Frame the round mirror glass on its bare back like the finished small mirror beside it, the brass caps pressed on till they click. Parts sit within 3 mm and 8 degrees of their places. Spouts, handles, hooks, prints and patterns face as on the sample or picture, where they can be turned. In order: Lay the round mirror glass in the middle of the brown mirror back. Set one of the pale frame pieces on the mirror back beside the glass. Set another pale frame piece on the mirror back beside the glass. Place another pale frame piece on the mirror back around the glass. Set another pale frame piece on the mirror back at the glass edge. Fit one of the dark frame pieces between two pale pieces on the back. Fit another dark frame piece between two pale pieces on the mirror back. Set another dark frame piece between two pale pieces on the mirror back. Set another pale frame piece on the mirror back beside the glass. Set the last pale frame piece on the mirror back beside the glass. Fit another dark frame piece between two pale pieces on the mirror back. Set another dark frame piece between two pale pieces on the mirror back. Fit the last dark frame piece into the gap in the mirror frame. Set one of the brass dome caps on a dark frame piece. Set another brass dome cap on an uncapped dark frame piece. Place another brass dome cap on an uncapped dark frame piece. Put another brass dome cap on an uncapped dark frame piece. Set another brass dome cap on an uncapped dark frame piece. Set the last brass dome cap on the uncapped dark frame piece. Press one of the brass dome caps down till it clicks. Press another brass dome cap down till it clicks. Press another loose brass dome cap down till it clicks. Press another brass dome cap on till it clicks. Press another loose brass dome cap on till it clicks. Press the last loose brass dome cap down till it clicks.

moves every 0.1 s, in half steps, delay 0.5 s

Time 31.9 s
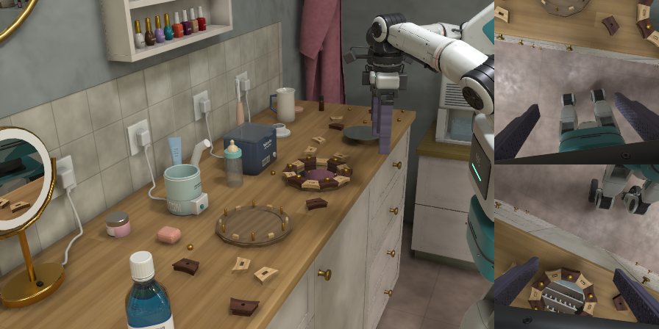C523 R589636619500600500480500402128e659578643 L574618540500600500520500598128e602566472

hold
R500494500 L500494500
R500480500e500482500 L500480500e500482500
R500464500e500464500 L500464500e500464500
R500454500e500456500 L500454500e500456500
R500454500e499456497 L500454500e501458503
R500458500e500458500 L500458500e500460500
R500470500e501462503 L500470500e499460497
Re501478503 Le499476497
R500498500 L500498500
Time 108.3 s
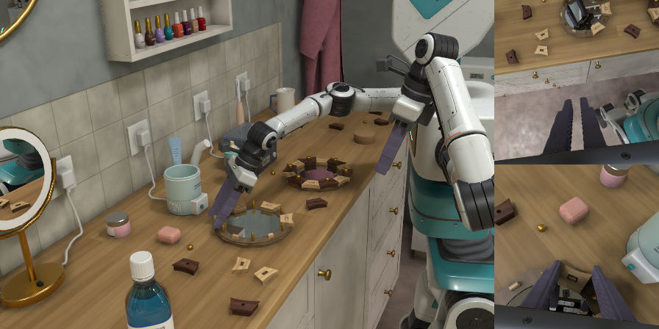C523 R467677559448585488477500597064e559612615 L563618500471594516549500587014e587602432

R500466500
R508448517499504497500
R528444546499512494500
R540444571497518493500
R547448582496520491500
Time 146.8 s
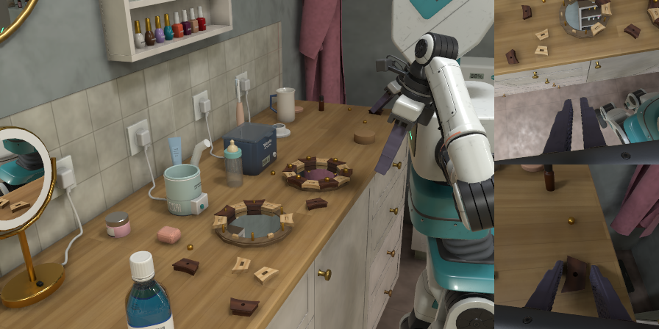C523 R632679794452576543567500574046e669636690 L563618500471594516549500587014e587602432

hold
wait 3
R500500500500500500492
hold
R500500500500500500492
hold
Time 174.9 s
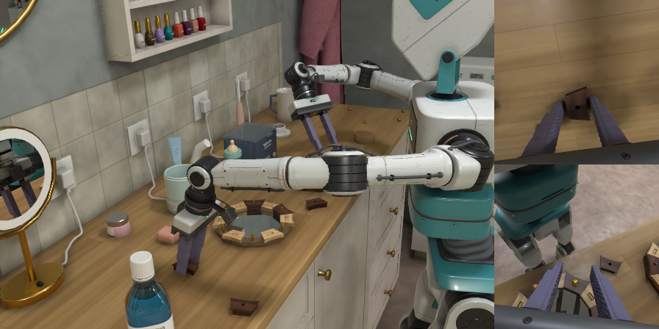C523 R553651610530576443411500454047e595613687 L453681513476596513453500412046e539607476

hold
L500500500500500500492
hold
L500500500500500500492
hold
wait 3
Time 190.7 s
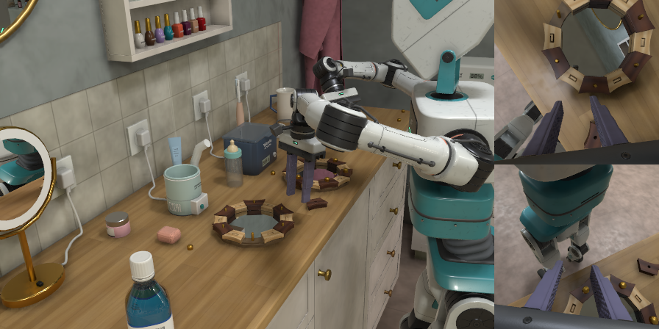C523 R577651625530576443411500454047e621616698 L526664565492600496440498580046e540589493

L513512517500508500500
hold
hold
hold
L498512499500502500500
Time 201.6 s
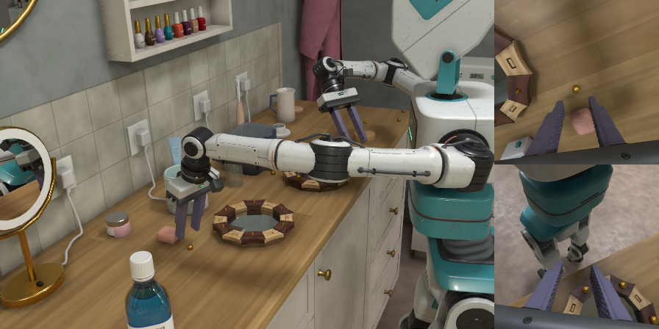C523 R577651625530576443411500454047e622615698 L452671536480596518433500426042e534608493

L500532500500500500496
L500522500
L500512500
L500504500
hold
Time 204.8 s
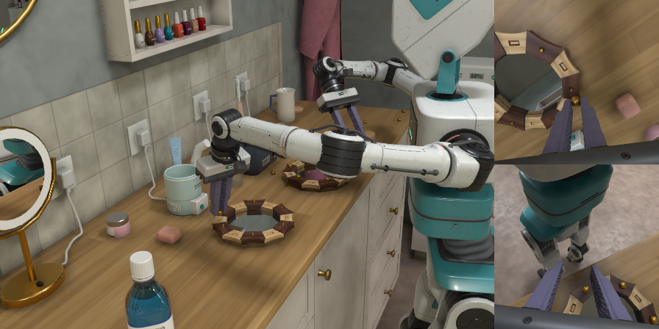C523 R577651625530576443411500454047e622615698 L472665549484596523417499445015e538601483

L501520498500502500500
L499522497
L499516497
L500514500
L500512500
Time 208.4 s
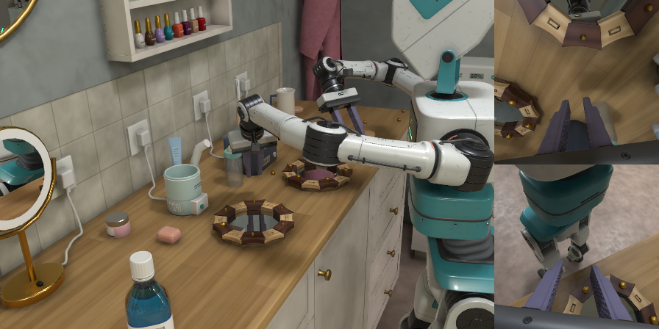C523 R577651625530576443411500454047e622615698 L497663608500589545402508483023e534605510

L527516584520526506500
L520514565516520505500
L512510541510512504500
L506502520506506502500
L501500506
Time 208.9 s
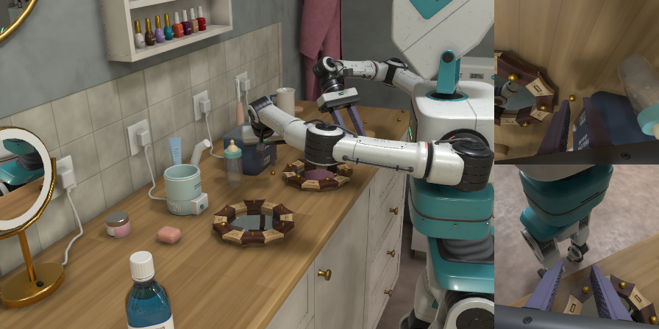C523 R577651625530577443411500454047e622615698 L508667634508583556400505507023e537612527

hold
hold
L498514499
L498528499
L498538499
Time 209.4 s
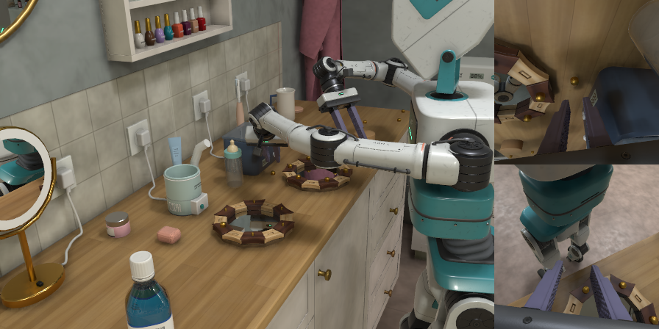C523 R577651625530576443411500454047e622615698 L512670647513577563402500521023e541619539

L498540499
L500534500
L500524500
L500512500
hold
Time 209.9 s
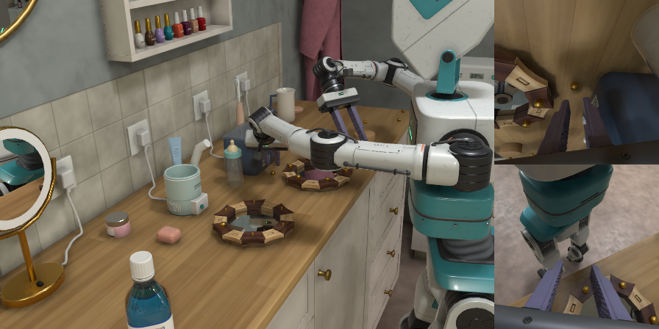C523 R577651625530576443411500454047e622615698 L512675646513577563402500520023e541622539

hold
L500500500500500500477
hold
hold
hold
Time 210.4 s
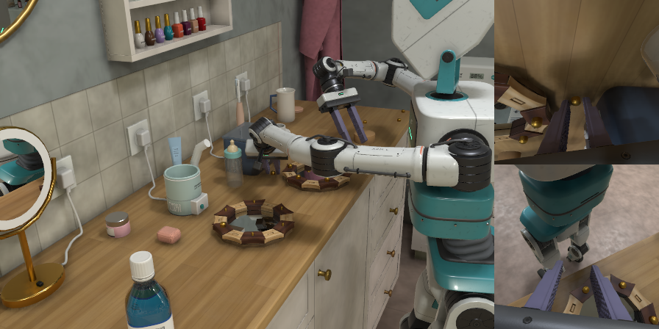C523 R577651625530576443411500454047e622615698 L512680646513577563402500521023e541625539

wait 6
L500488500
L499468497
L496448481499498502500
L492436457499494502500
L486440432500492500500
L485456412499490497500e472462399
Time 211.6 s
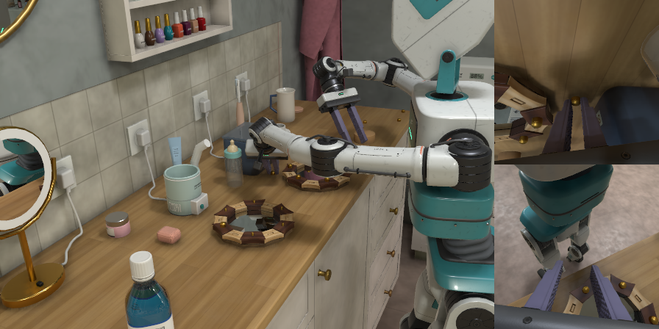C523 R577651625530576443411500454047e622615698 L512679646513577563402500521015e541625539

L482474401499488497500
L482486398498486499500
L483492397498486499500
L483494397498486499500
L481494396498486499500
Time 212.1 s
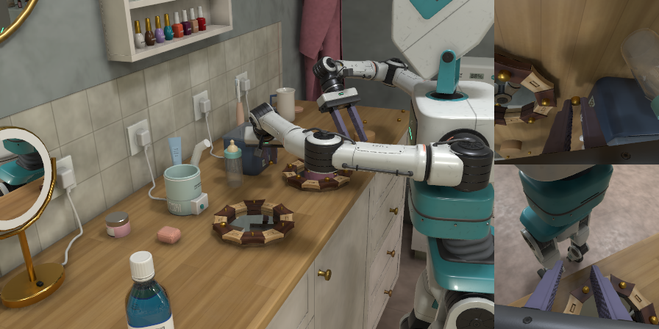C523 R577651625530576443411500454047e622615698 L510666635509577563401499515015e536617527

L480492397500488500500
L480492397500488500500
L480492397499486497500
L482492398499486497500e531496418
L482494398498486499500e537496419
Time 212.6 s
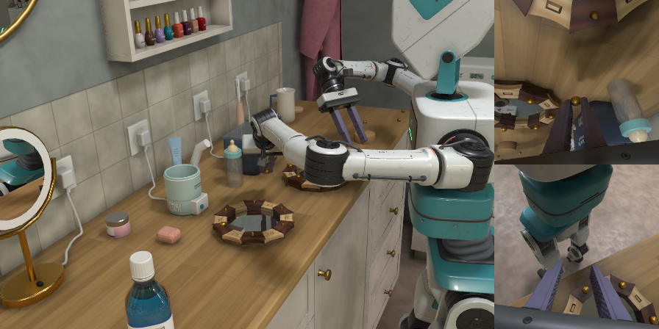C523 R577651625530576443411500454047e622615698 L505662607500577564400499501015e533611498

L481494396498486499500e541498424
L481492396498486499500e546500427
L482492398500486500500
L482496398500486500500
L480508400500486500500
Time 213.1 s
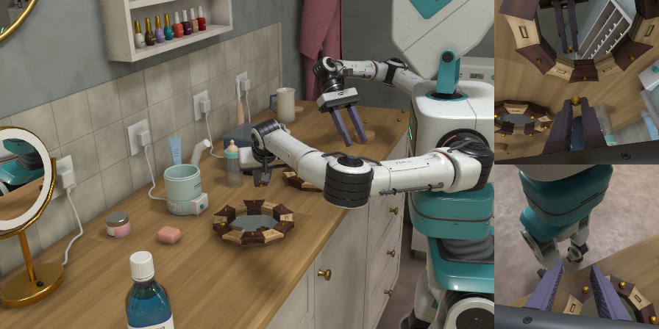C523 R577651625530576443411500454047e622615698 L500660579492577564401500488015e540610472

L482524406500488500500
L487534428500490500500
L493536458
L496530483
hold
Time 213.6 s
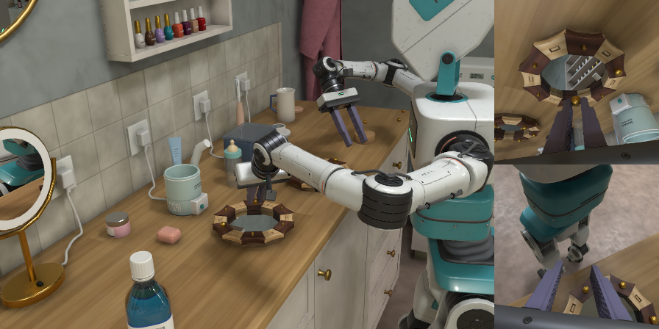C523 R577651625530576443411500454047e622615698 L495658550484577562403500475015e553612453

hold
hold
L500500500
L500506500
L502516501
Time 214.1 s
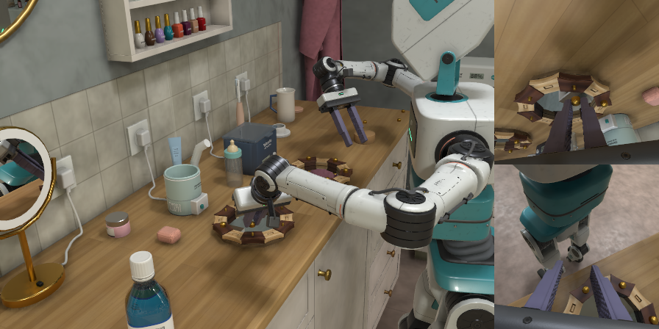C523 R577651625530576443411500454047e622615698 L492666537480577561405500469015e561616444

L502522501
L502520501
L502516501e500496500
L500514500
L500510500
hold
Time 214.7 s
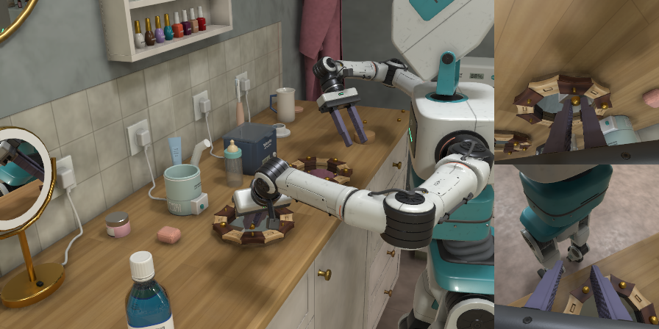C523 R577651625530576443411500454047e622615698 L492669537480577561405500469015e561617444

hold
R501506510503506499492 L500502500500500500514
R504514519507514500500
R507522530512524500500
R509528541516530501500 L500498500
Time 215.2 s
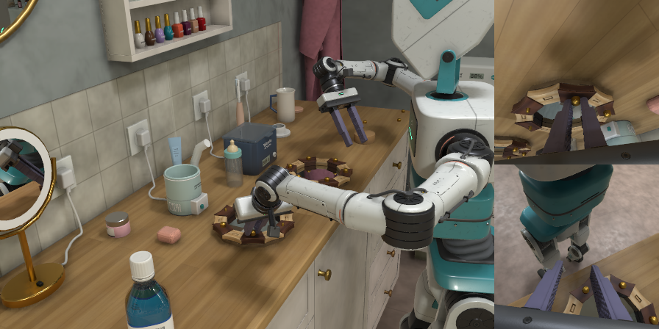C523 R577651625530576443411500454047e622615698 L493672537480576561405500469015e561617444

R511530550516532501492 L501478498
R513528554517534499500 L505456492
R513528558517534499500 L521448466
R514528563519532500500 L539456439
R518524568517532499500 L546486423
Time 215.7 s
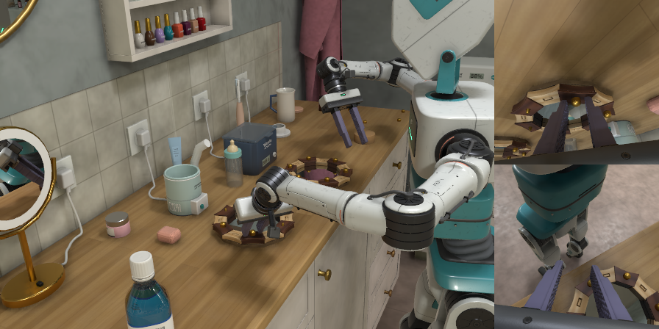C523 R578654629524579444407502463040e628615699 L493672537480576561405500469029e561617444

R518520568515534498500 L548518424
R513516558512534496497 L536534443
R510510544509534494500 L522534465
R508506540508536491500 L510520485
R509506541506536490500 L502508497
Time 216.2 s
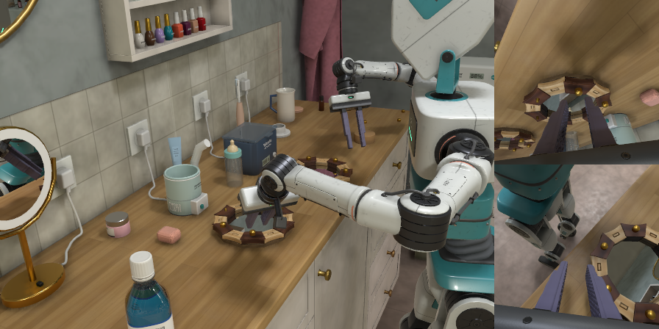C523 R581663646506588454400506498032e650618698 L498662528479576561405499469029e572616437

R513506546505536492500
R515504552507536493500
R514502556507536493500e525506490
R514500561505536492500e519510488
R515500562505536492500
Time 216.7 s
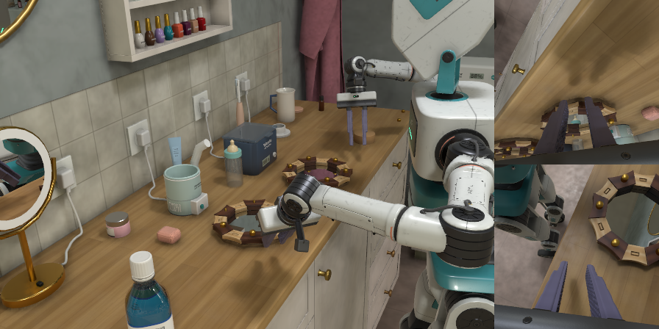C523 R585666659497592461404509528029e659619696 L505669517480576561405499469029e581618432

R517500563506534490500
R519500564508534491500
R519500564507536493500
R517500563507536493500
R517502563505536492500
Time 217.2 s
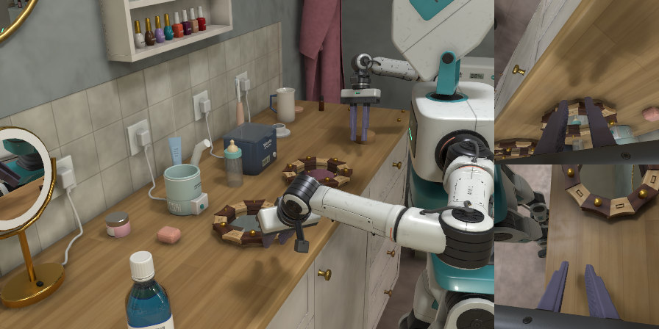C523 R589666676492595468423514562029e667621693 L505669517480576561405500469029e580619432

R517502563506536490500 L500500500
R517500563508536491500e500504500 Le500498500
R516500560507536493500
R516502557507536493500
R515502555508536491500
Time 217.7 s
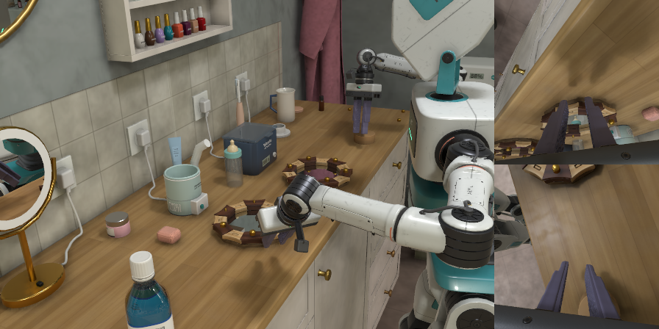C523 R593666693490597477449515585029e671620691 L505669517480576561405500469029e580619432

R515500552506536490500
R515502547505536492500
R515502547507534493500
R515502555508536495500
R515504562507536497500
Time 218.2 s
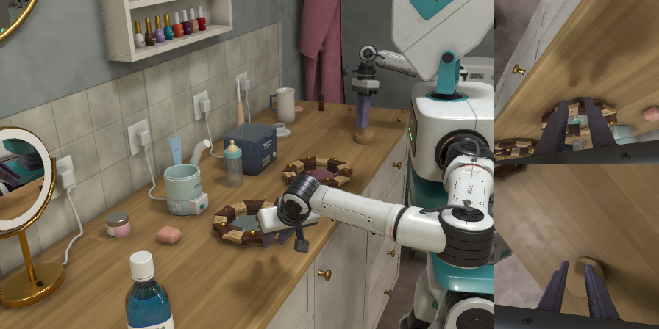C523 R598667710492599486483513598029e671620691 L505669517480576561405500469029e580619432

R518504568506536499500
R519504571506536502500e495504504
R520506569508536503500e495506504
R519506567508536503500
R518506566506538502500
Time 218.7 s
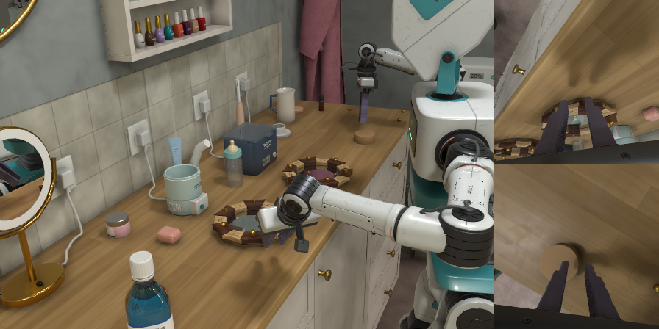C523 R602667722495600493514508599029e669619692 L505669517480576561405500469029e581619432

R517506563506538502500
R515506562508536503500
R517506558508536503500
R517506556506536502500
R515506552506534502500
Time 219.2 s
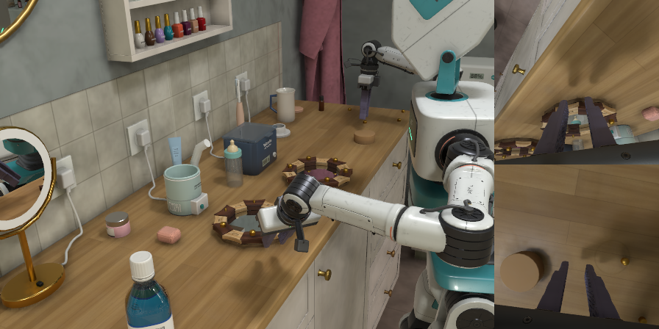C523 R607668741492600500547504588029e667619693 L505669517480576561405500469029e581618432

R511506542506526502500
R508504529504518500500
hold
R502500504
hold
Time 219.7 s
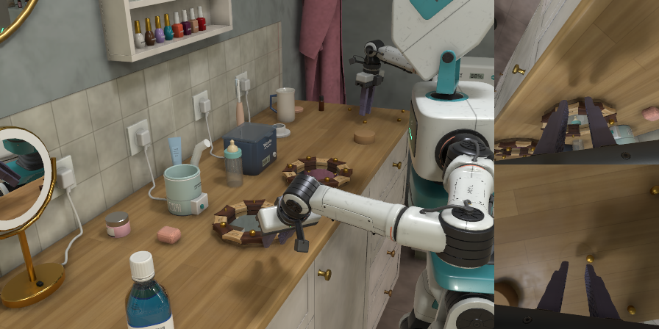C523 R611670757492599507575501566029e663618695 L505669517480576561405500469029e581618432

R500500500
R498502499
R498514499500502500500
R499526497
R499536497
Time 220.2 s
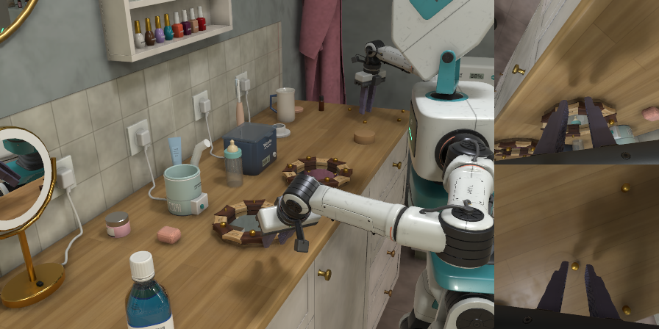C523 R613671764492599511584500555029e660618696 L505669517480576561405500469029e580618432

R498540499
R500532500
R500522500
R500512500
hold
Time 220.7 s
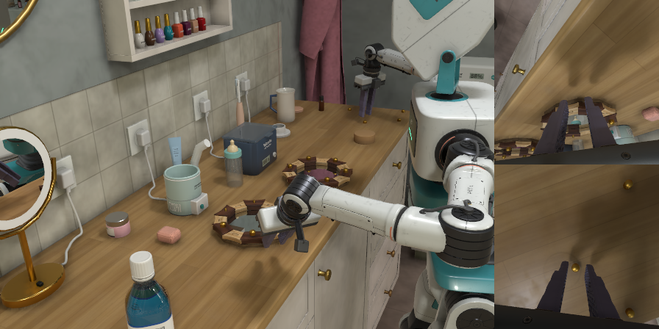C523 R613676764493599512584500554029e662618695 L505669517480576561405500469029e580618432

hold
hold
R500500500500500500471
hold
hold
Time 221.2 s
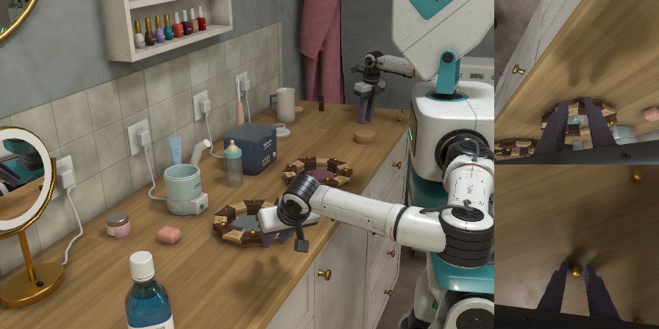C523 R613682764492599512584500554029e662618695 L505669517480576561405500469029e580618432

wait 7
R499488497
R496466495e502504501
R485454479500496500500e504506498
R467456451501488498500
R453464428499482497500
R446474414497478498500
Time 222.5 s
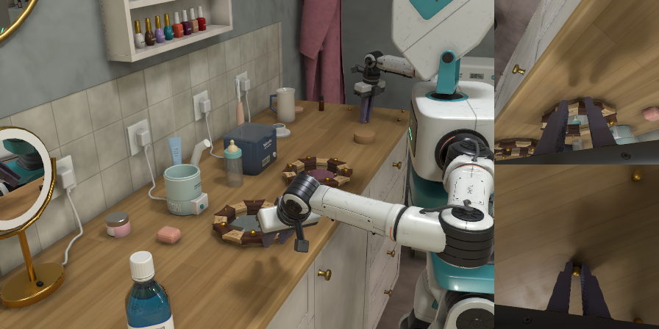C523 R613682764492599512584500554015e662618695 L505669517480576561405500469029e580618432

R440482408496476500500
R438486407498476499500
R438486407498478499500
R438486407497480498500
R438486407496480500500
